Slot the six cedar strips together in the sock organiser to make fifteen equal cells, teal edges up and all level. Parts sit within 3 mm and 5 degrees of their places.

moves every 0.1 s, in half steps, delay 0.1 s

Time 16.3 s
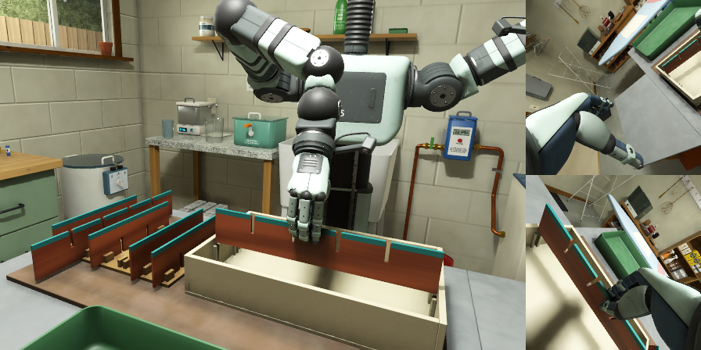C514 R519553375500600499473499404002t513530604i518545606m503545605r489540603e486470443 L614504389500600501517499598080t513510603i518411604m503411605r489410602e666458458

R497502504
R496506502
R498508501
R499508503
R499508503
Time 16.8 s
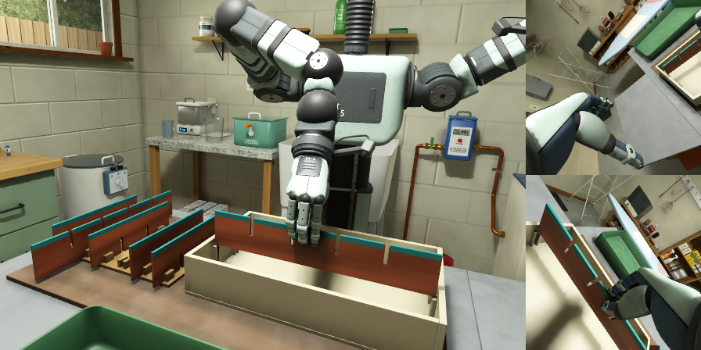C514 R519554375500600499473499404002t513530604i518545606m503545605r489540603e486471443 L614504389500600501517499598080t513510603i518411604m503411605r489410602e666458458

R499508503
hold
hold
hold
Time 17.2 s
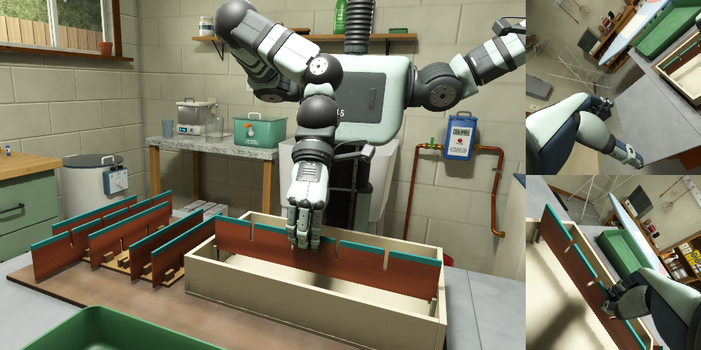C514 R519556375500600499473499404002t513530604i518545606m503545605r489540603e486472443 L614504389500600501517499598080t513510603i518411604m503411605r489410602e666458458

R499508503
R499520503
R497526504
R497526504
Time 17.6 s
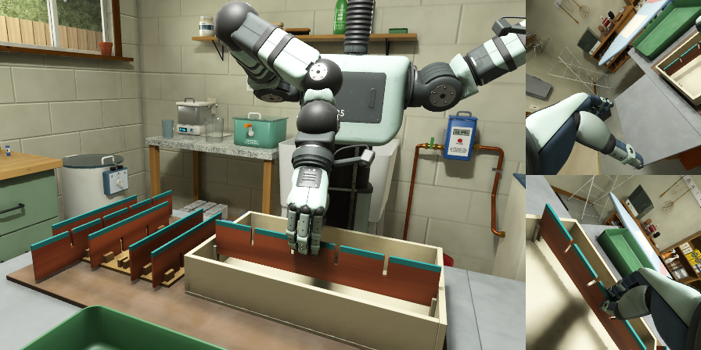C514 R519559375500600499473499404002t513530604i518545606m503545605r489540603e487473442 L614504389500600501517499598080t513510603i518411604m503411605r489410602e666458458

R496524502
R499524503
R499522503
R498518501
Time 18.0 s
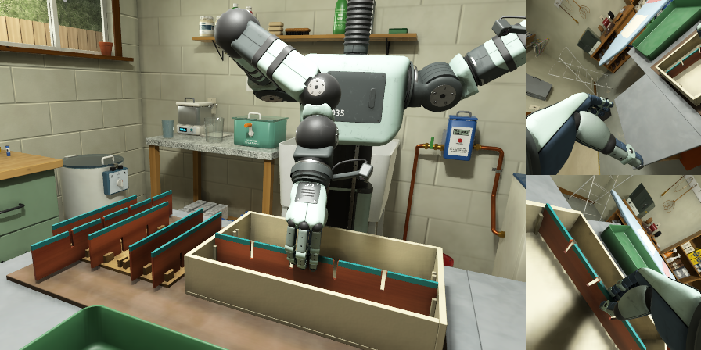C514 R519564375500600499473499404002t513531604i518545606m503545605r489540603e487476441 L614504389500600501517499598080t513510603i518411604m503411605r489410602e666458458

R497512504
R497504504
hold
hold
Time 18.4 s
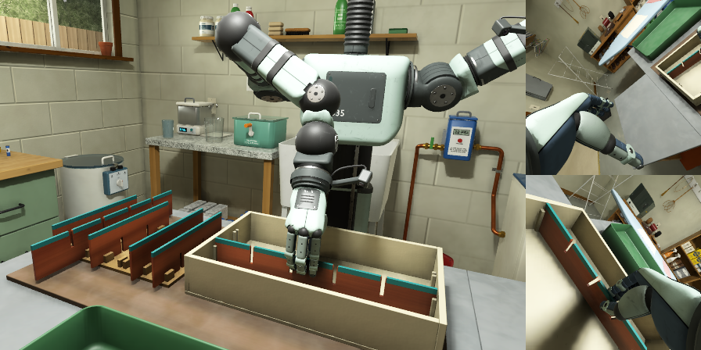C514 R519566375500600498473498404001t513531604i518545606m503545605r489540603e487478440 L614504389500600501517499598080t513510603i518411604m503411605r489410602e666457458

Rt500503500i499497499
Rt500501500i500499500r500499500
Rt500499500i500501500r500501500
Rm500501500
Ri500501500m500502500r500502500
Rt500499499i500503500r500502500
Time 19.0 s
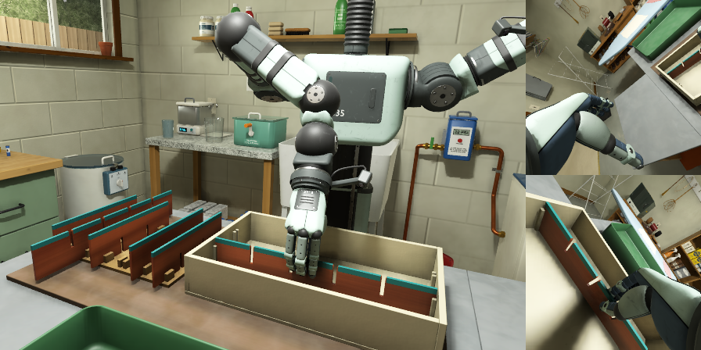C514 R519567375500600498473499404003t513529605i518544606m503546605r489541603e487478440 L614504389500600501517499598080t513510603i518411604m503411605r489410602e666457458

Rt500497500i500506500m500504500r500504500
Rt500494500i500511500m500506500r500507500
Rt500495500i500514499r501507500
Rt500498500i500508498r501507499
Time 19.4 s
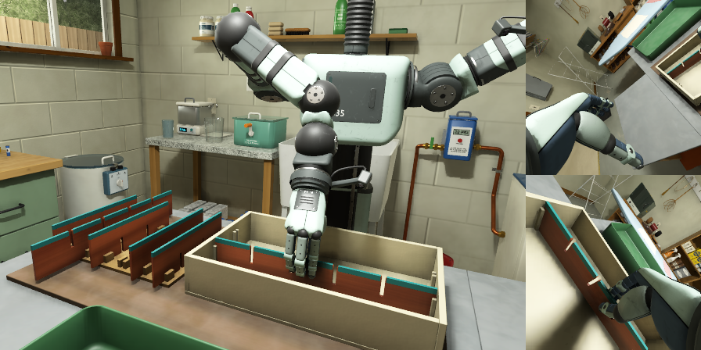C514 R519567375500600499473499404009t513526605i518547607m503549605r489545603e487478440 L614504389500600501517499598080t513510603i518411604m503411605r489410602e666457458

Rt500501500i500502499r500506500
Rt500502500i500498500r500504500
Ri500497500
hold
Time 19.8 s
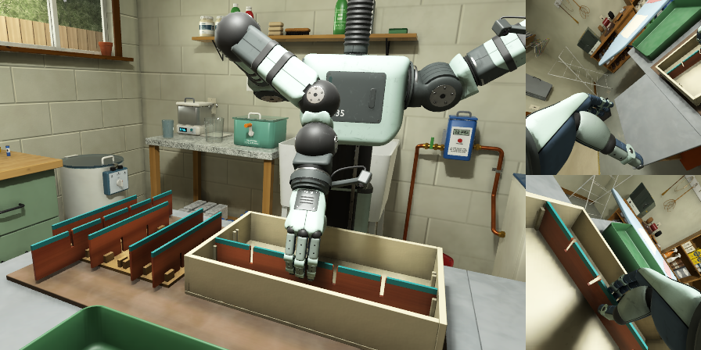C514 R519567375500600499473499404016t513525605i518554605m503553605r489552602e487478440 L614504389500600501517499598080t513510603i518411604m503411605r489410602e666458458

hold
R499478503t500497500i500503500m500503500r500503500e496496502
R499454503
R494436506500498500500t500498500
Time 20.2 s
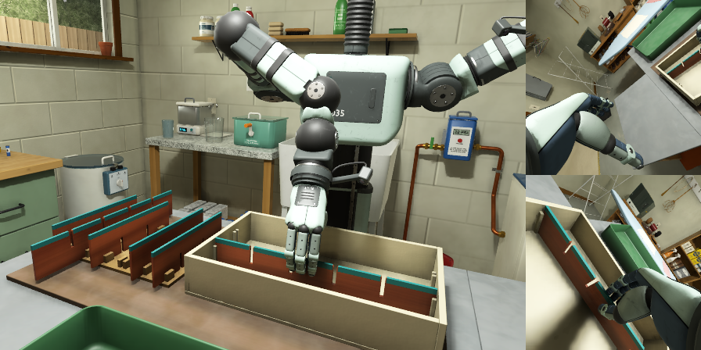C514 R519564375500600498473498404016t513525604i518554605m503554605r490554602e487477441 L614504389500600501517499598080t513510603i518411604m503411605r489410602e666458458

R485428510500492500500
R461440521501482502500
R439458531501470502500
R426480536500464500500
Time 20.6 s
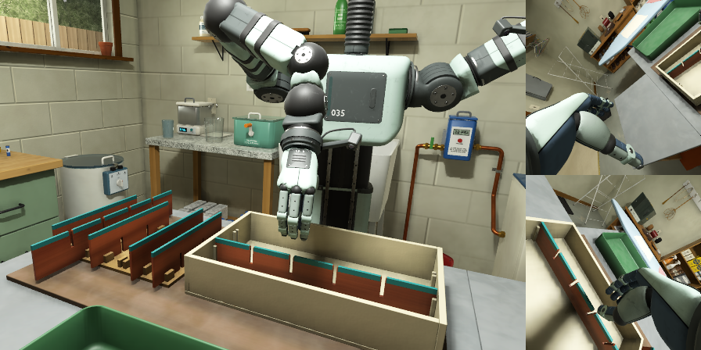C514 R513551378499600499482499402020t513523605i518556605m503556605r490556602e481469446 L614504389500600501517499598080t513510603i518411604m503411605r489410602e666457458

R423492538500464500500e402508563
R425498539500464500500
R427500538500462500500
R429500537502464499500
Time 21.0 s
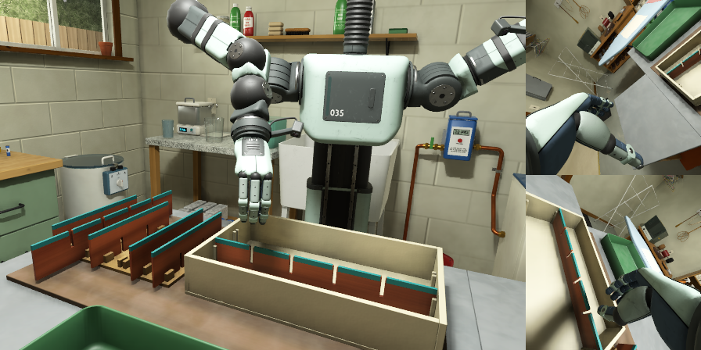C514 R495549387500600498514498401020t513523605i518556605m503556605r490556602e456469464 L614504389500600501517499598080t513510603i518411604m503411605r489410602e666458458

R427498538503464501500
R424498537501462502500
R426498536500462500500
R427498538500464500500
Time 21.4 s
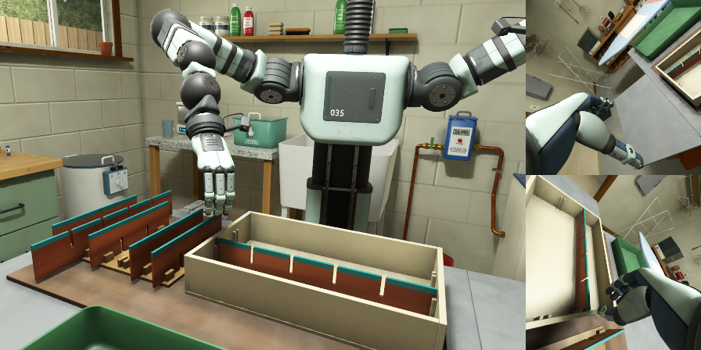C514 R479549395500600499540499408020t513523605i518556605m503556605r490556602e446473478 L614504389500600501517499598080t513510603i518411604m503411605r489410602e666458458

R429498537500464500500
R429498537501464502500
R427498538501464502500
R429498537501464502500
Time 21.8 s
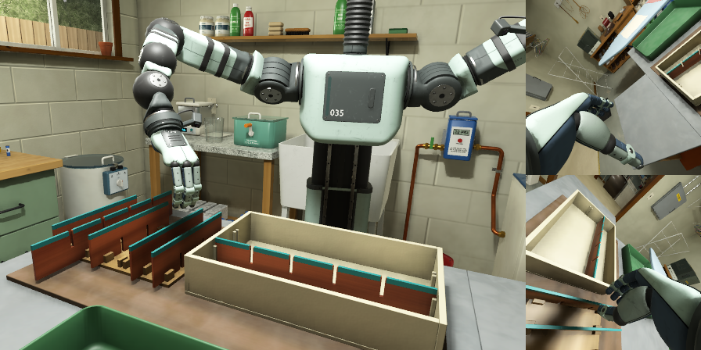C514 R466549402500600499560499420020t513523605i518556605m503556605r490556602e442475485 L613504389500600501517499598080t513510603i518411604m503411605r489410602e666457458

R429500537500462500500e496506505
R429500537502462499500e502500495
R429500537503464501500e508494482
R431496536501464502500
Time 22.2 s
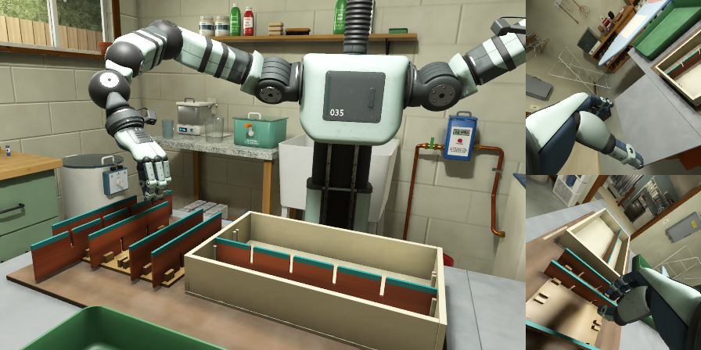C514 R448549410500600499582500443020t513523605i518556605m503556605r490556602e441476486 L613504389500600501517499598080t513510603i518411604m503411605r489410602e666458458

R432500538501464502500
R431508536501464502500
R436516533501468502500
R458530523500478500500
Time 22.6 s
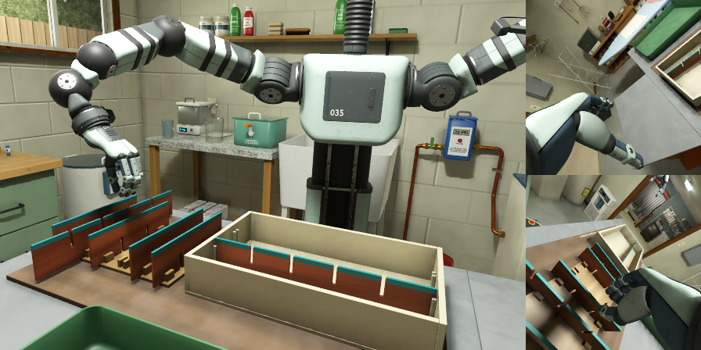C514 R433551418500600500594500466020t513523605i518556605m503556605r490556602e444475479 L614504389500600501517499598080t513510603i518411604m503411605r489410602e666457458

R480538513500488500500
R495526507
hold
hold
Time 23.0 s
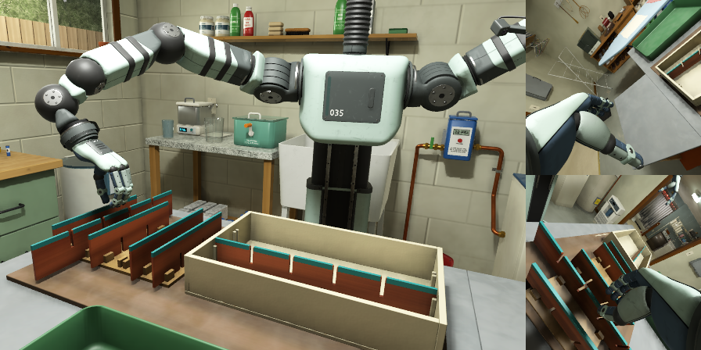C514 R430556419500600500596500471020t513523605i518556605m503556605r490556602e444479477 L613504389500600501517499598080t513510603i518411604m503411605r489410602e666457458

hold
R501498502
hold
R503506505
R506518511
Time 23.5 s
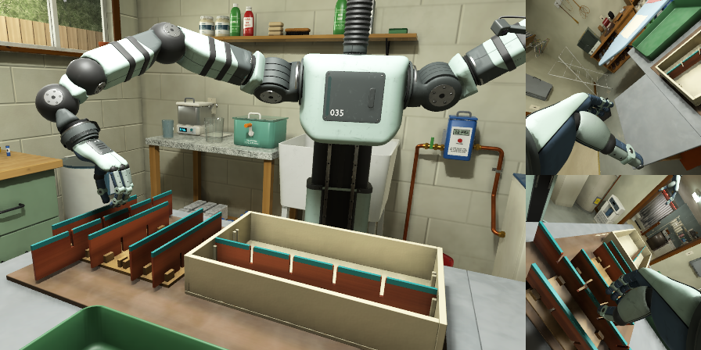C514 R430556419500600500596500471020t513523605i518556605m503556605r490556602e444479477 L613504389500600501517499598080t513510603i518411604m503411605r489410602e666457458

R507526512
R506530506
R502532504501500502500
R501530502
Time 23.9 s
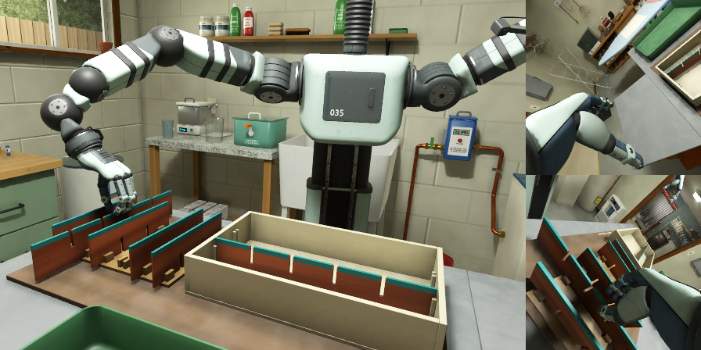C514 R431562421500600500596500471020t513523605i518556605m503556605r490556602e443482477 L613504390500600501517499598080t513510603i518411604m503411605r489410602e666457458

R501518502
R502508504
R502500504
hold
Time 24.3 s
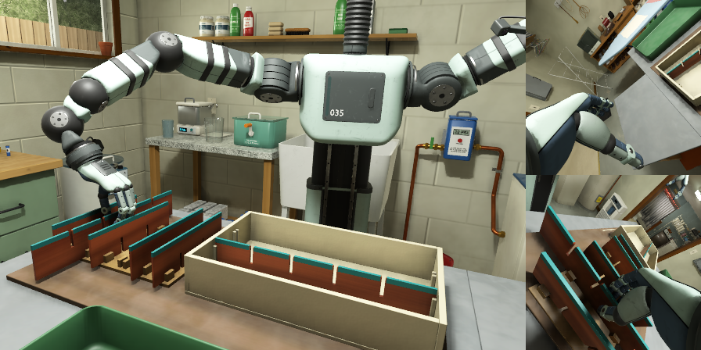C514 R430566421499600500596501471020t513523605i518556605m503556605r490556602e443484477 L613504389500600501517499598080t513510603i518411604m503411605r489410602e666457458

Rt500504500i500496500m500496500r500496500
Rt500506500i500495500m500495500r500494500
Ri500495500m500495500
Rt500505500i500495500m500495500r500494500
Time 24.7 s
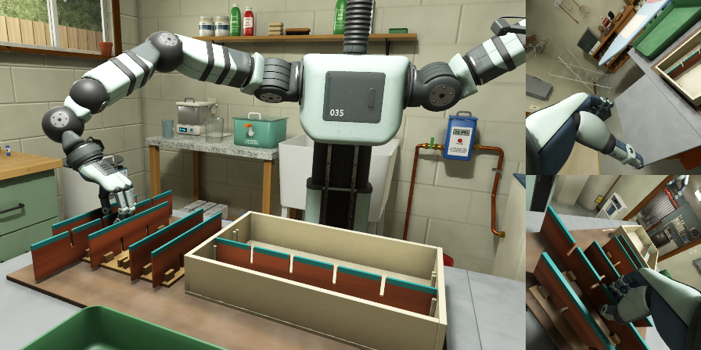C514 R430566421499600500596501471014t513526605i518553605m503553605r489553602e443484477 L613504389500600501517499598080t513510603i518411604m503411605r489410602e666457458

Rt500505500i500495500m500495500r500494500
Ri500495500m500495500r500494500
Rt500505500i500494500m500494500r500494500
Rt500505500i500494500m500494500
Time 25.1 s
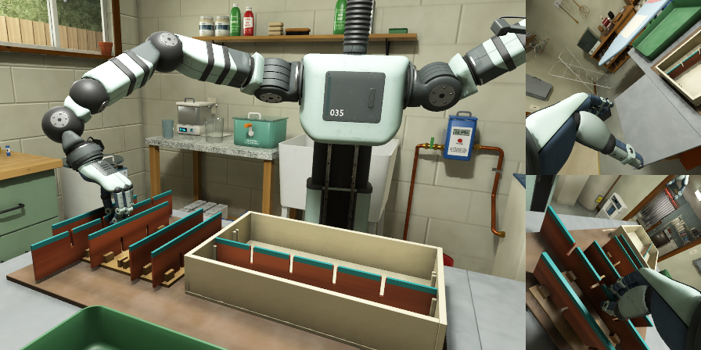C514 R430566421499600500596501471003t513531605i518547606m503547606r489545603e443484477 L613504389500600501517499598080t513510603i518411604m503411605r489410602e666457458

Rt500504499i499498499m500500499r500497500
hold
hold
Rr500498499
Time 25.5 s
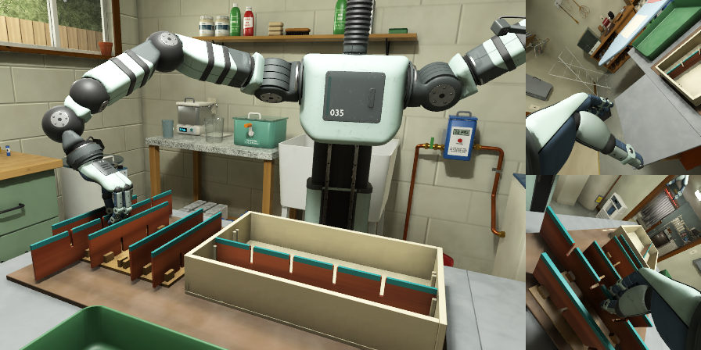C514 R430566421499600500596501471001t513532605i517547606m503545605r489542603e443484477 L613504389500600501517499598080t513510603i518411604m503411605r489410602e666457458

hold
hold
hold
hold
R505498502
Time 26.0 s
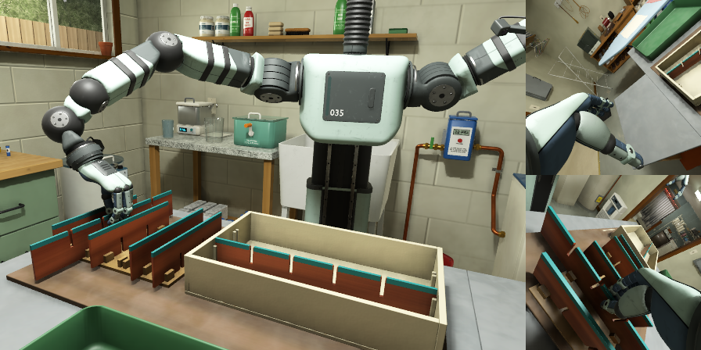C514 R430566421499600500596501471001t513532605i517547606m503546605r489542603e443484477 L613504389500600501517499598080t513510603i518411604m503411605r489410602e666457458

hold
hold
hold
R501486502
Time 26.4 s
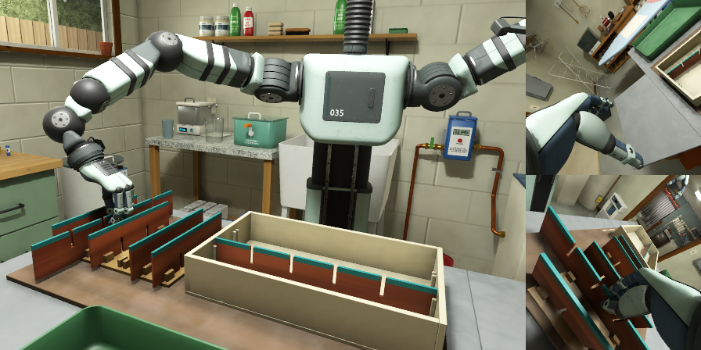C514 R431566421499600500596501471001t513532605i517547606m503546605r489542603e443484477 L613504389500600501517499598080t513510603i518411604m503411605r489410602e666457458

R501474502
R503466501
R504460503
R504444503
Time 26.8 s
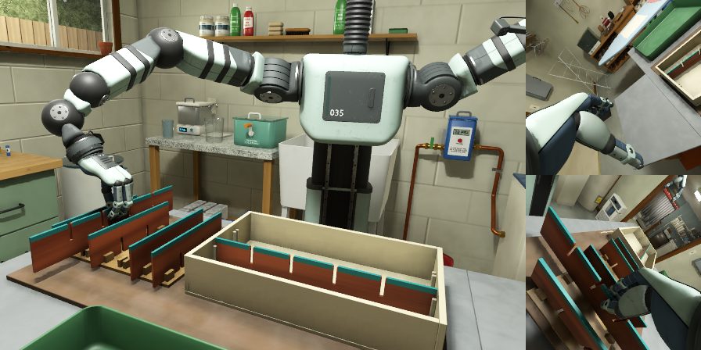C514 R431562421499600500596501471001t513532605i517547606m503546605r489542603e443481477 L613504389500600501517499598080t513510603i518411604m503411605r489410602e666457458

R504432503
R502436504r501500500
R502450504
R501470502
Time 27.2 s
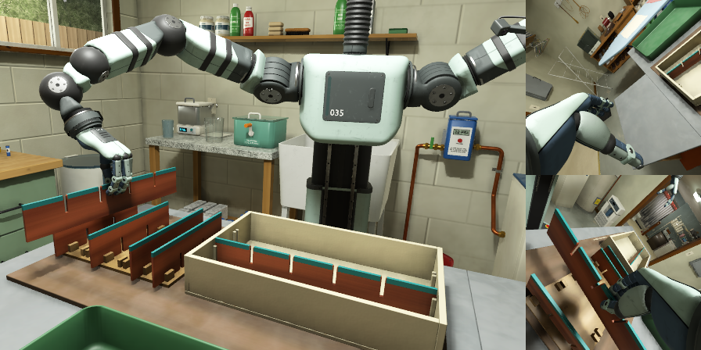C514 R431550421499600500596501471001t513532605i517547606m503546605r489542602e445474480 L613504389500600501517499598080t513510603i518411604m503411605r489410602e666457458

hold
hold
hold
R520494496500508500500
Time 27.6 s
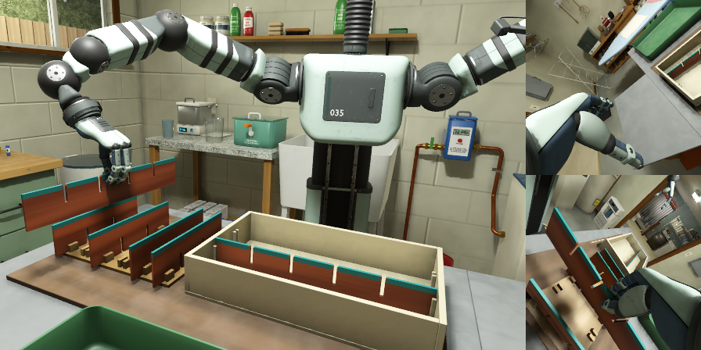C514 R431546421499600500596501471001t513532605i517547606m503546605r490542603e445472480 L613504389500600501517499598080t513510603i518411604m503411605r489410602e666457458

R543490490500518500500
R563486486500526500500e485502535
R574486482499530498500
R578488480500534500500
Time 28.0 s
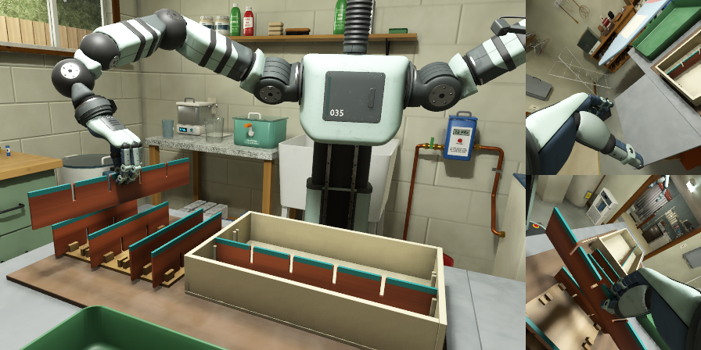C514 R439545418499600500592501460001t513532605i517547606m503546605r490542603e443471485 L613504389500600501517499598080t513510603i518411604m503411605r489410602e666457458

R577490478500534500500
R579494477499536498500
R580498479499536498500
R581498478499536498500
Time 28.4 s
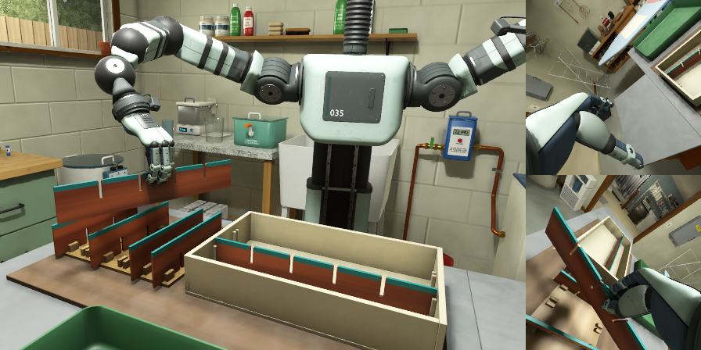C514 R455543413500600501578501438001t513532605i517547606m503546605r490542603e440474492 L613504389500600501517499598080t513510603i518411604m503411605r489410602e666457458

R579498477499534498500
R579498477500534500500
R580500479500536500500
R581500478499536498500
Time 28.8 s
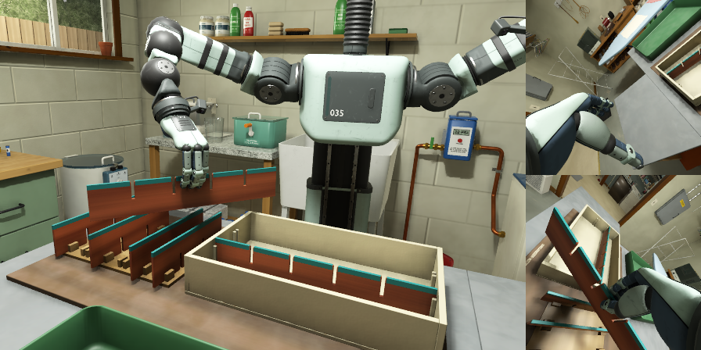C514 R473543408500600501559501419001t513532605i517547606m503546605r490542603e441473490 L613504389500600501517499598080t513510603i518411604m503411605r489410602e666457458

R580500479499534498500
R579498477499534498500e534476442
R579498477499536498500e544474435
R580500479499536498500e555470431
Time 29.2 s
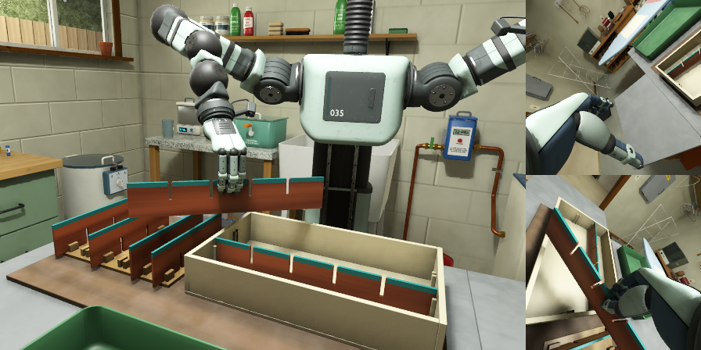C514 R490543402501600501536500407001t513532605i517547606m503546605r490542603e447468480 L614504389500600501517499598080t513510603i518411604m503411605r489410602e666457458

R580500479500536500500e569468426
R580498479500534500500
R580498479499534498500
R575502479499534498500
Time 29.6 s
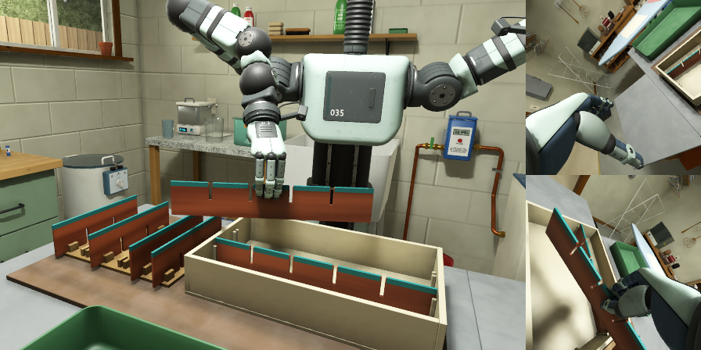C514 R507544397501600501510500401001t513532605i517547606m503546605r490542603e461461465 L614504389500600501517499598080t513510603i518411604m503411605r489410602e666457458

R569506480499532498500
R559510486499528498500
R547516490500522500500
R536516491500518500500
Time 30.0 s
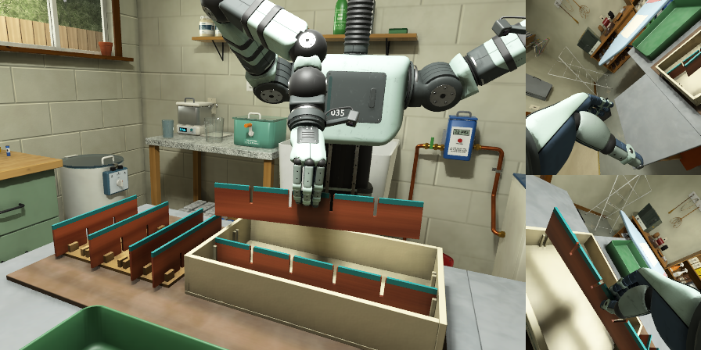C514 R522545392502600500487500401001t513532605i517547606m503546605r490542603e480458452 L614504389500600501517499598080t513510603i518411604m503411605r489410602e666457458

R528514494499514498500
R514508497499508498500
hold
hold
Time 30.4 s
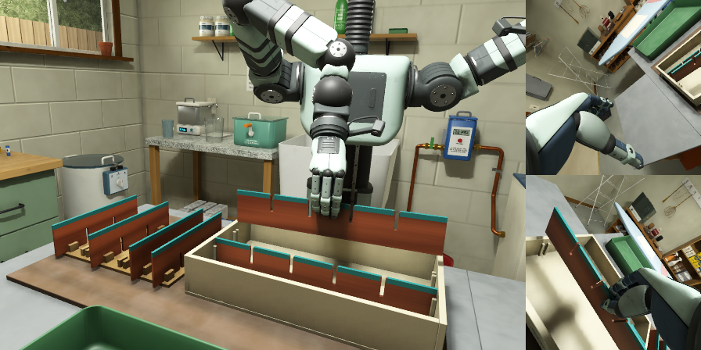C514 R529548390503600500477500403001t513532605i517547606m503546605r490542603e490460448 L614504389500600501517499598080t513510603i518411604m503411605r489410602e666457458

hold
hold
hold
hold
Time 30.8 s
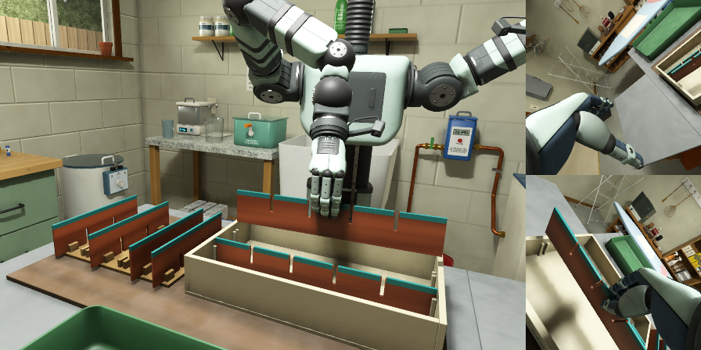C514 R529549390503600500477500403001t513532605i517547606m503546605r490542603e490460447 L614504389500600501517499598080t513510603i518411604m503411605r489410602e666457458

R495498503
hold
hold
hold
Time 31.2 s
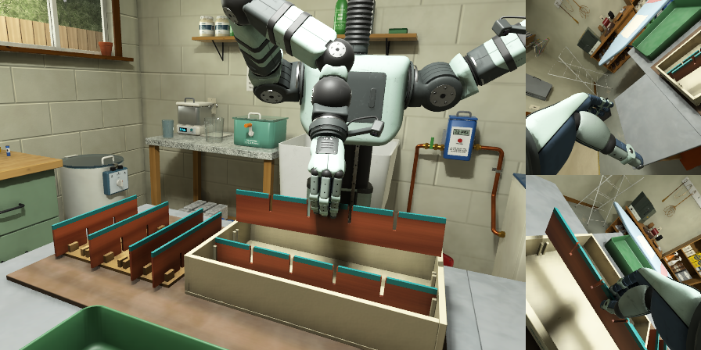C514 R528548390503600500477500403001t513532605i517547606m503546605r490542603e490460448 L614504389500600501517499598080t513510603i518411604m503411605r489410602e666457458

hold
R498504501
R496508502
R495510503
R495510503
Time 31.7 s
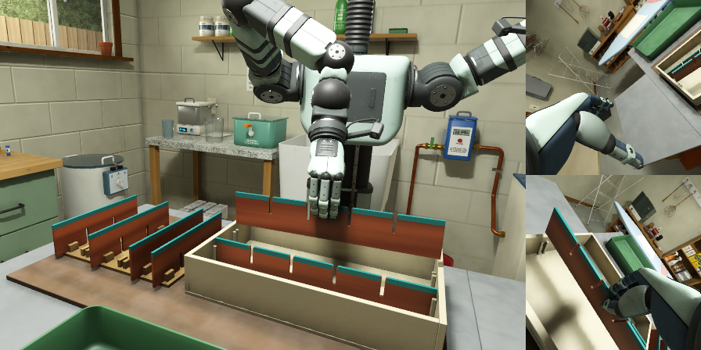C514 R528550390503600500477500403001t513532605i517547606m503546605r490542603e490460447 L614504389500600501517499598080t513510603i518411604m503411605r489410602e666457458

R496508505
R496506505
R497506504501500502500
R499506503502500504500
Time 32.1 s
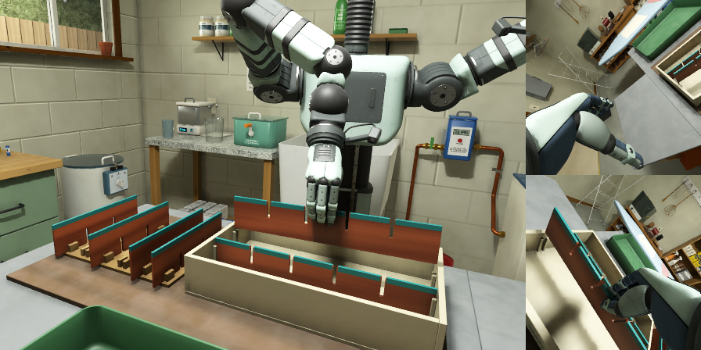C514 R527552391502600500477501403001t513532605i517547606m503546605r490542603e490462447 L614504389500600501517499598080t513510603i518411604m503411605r489410602e666457458

R501506502502500504500
R500504500
hold
R499500503
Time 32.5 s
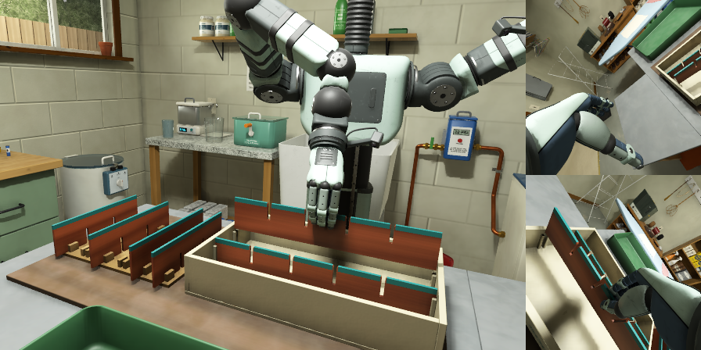C514 R528553390501600501477501403001t513532605i517547606m503546605r490542603e491462446 L614504389500600501517499598080t513510603i518411604m503411605r489410602e666457458

hold
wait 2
R499500503501500502500
R499502503
R499504503
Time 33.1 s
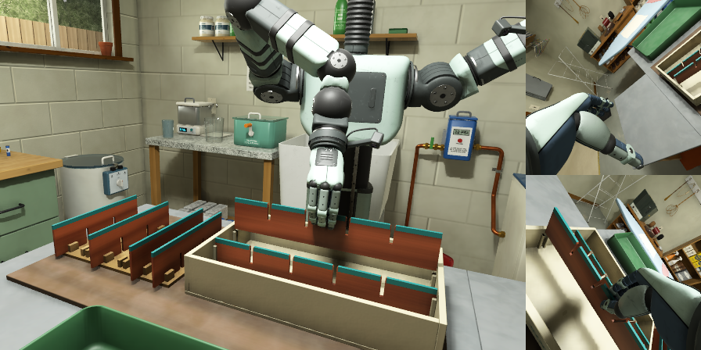C514 R528553390500600501477501403001t513532605i517547606m503546605r490542603e491462446 L614504389500600501517499598080t513510603i518411604m503411605r489410602e666457458

R499506503
R497506504
R496508502
R498508501e496514493
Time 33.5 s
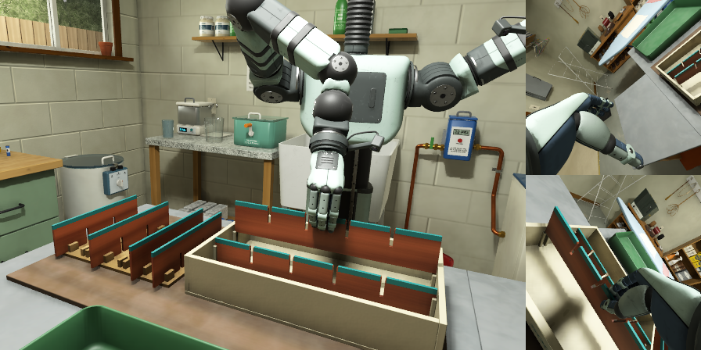C514 R528555390500600502477501403001t513532605i517547606m503546605r490542603e492463445 L614504389500600501517499598080t513510603i518411604m503411605r489410602e666457458

R499506503
hold
hold
hold
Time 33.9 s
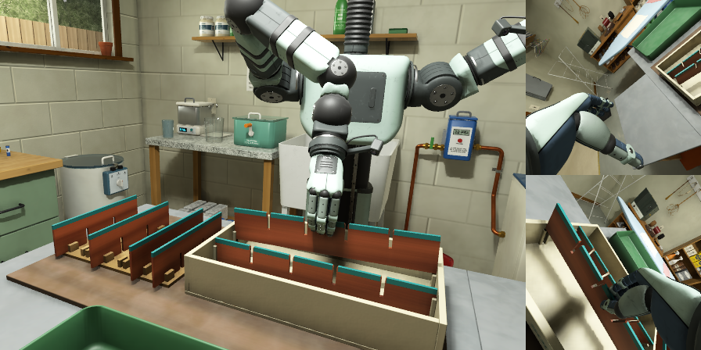C514 R528556390500600502477502403001t513532605i517547606m503546605r490542603e491465444 L614504389500600501517499598080t513510603i518411604m503411605r489410602e666457458

R497492504498500501500
R496488505499502503500
R495490503499502503500
hold
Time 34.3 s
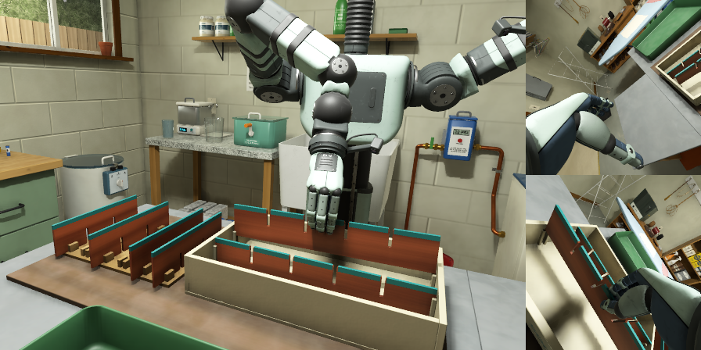C514 R527555391499600501476501403001t513532605i517547606m503546605r490542603e492464445 L614504389500600501517499598080t513510603i518411604m503411605r489410602e666457458

hold
hold
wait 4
R499500503501500502500
hold
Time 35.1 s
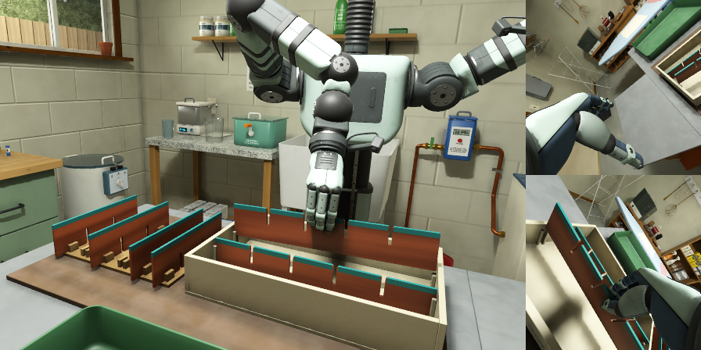C514 R527555391498600501476500403001t513532605i517547606m503546605r490542603e492464445 L614504389500600501517499598080t513510603i518411604m503411605r489410602e666457458

R499502503502500504500
R501504502
R501504502502500504500
R501504502
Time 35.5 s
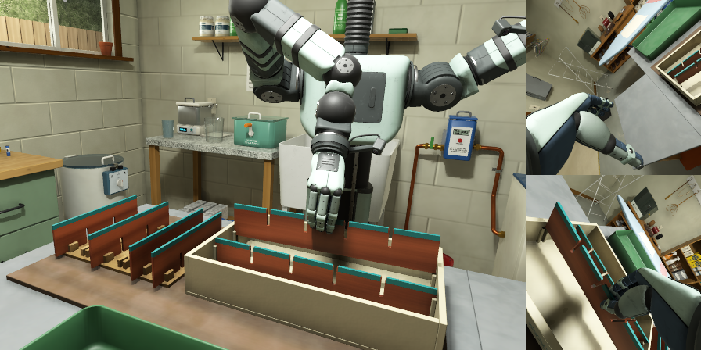C514 R527555391496600502476501403001t513532605i517547606m503546605r490542603e494464444 L614504389500600501517499598080t513510603i518411604m503411605r489410602e666457458

hold
hold
hold
hold
R498504501
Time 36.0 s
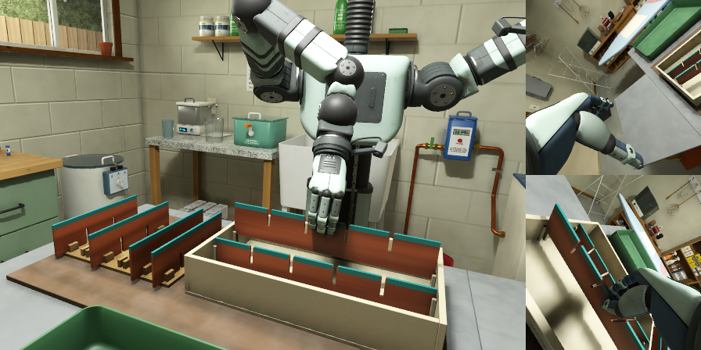C514 R528556390495600503476502403001t513532605i517547606m503546605r490542603e495464444 L614504389500600501517499598080t513510603i518411604m503411605r489410602e666457458

R498510501501500497500
R498520501
R496526502
R497528504
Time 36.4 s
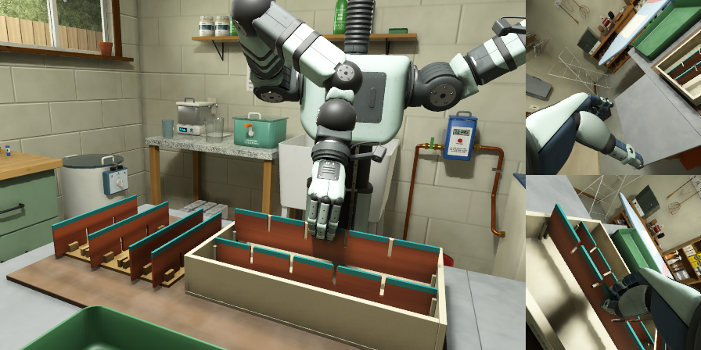C514 R528559390496600503476502403001t513532605i517547606m503546605r490542603e494466443 L614504389500600501517499598080t513510603i518411604m503411605r489410602e666457458

R499526503
R499526503
R497524504
hold
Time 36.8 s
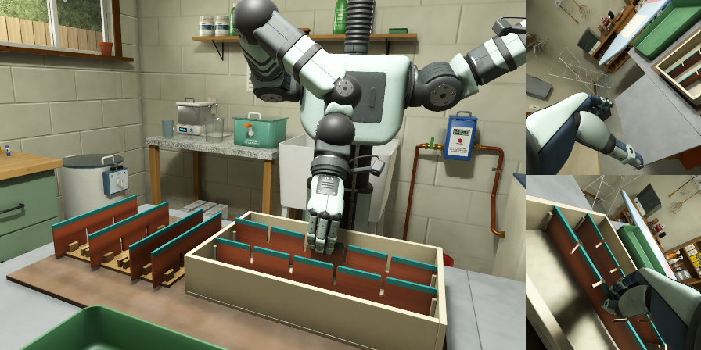C514 R528566390496600504476502403001t513532605i517547606m503546605r490542603e495470441 L614504389500600501517499598080t513510603i518411604m503411605r489410602e666457458

hold
R499500503
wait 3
Rt499502499i500499499
Rt500499500i500499500
Ri500501500m500501500r500501500
Rt500499500i500501500
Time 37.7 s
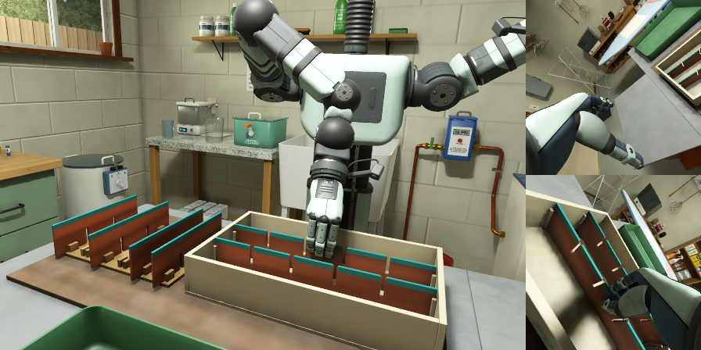C514 R528567390496600503476502403002t513531605i517547606m503546605r490542603e496471441 L614504389500600501517499598080t513510603i518411604m503411605r489410602e666457458

Rt500499500i500502500m500502500r500502500
Rt500499500i500502500m500502500r500502500
Rt500495500i500505500m500505500r500506500
Rr500509500
Ri500503500m500504501r500507499
Rr500505500
